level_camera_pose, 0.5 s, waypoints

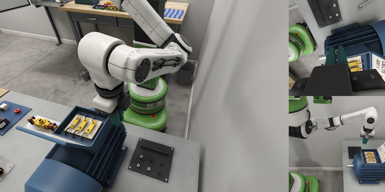R -82 383 275, 0 100 0, -41 0 -91, 9. Base. Camera 664, 0 71 70, 100 0 0
R479596319500600500459500409009 B500500500

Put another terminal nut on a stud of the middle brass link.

R452595323500600500506500400000
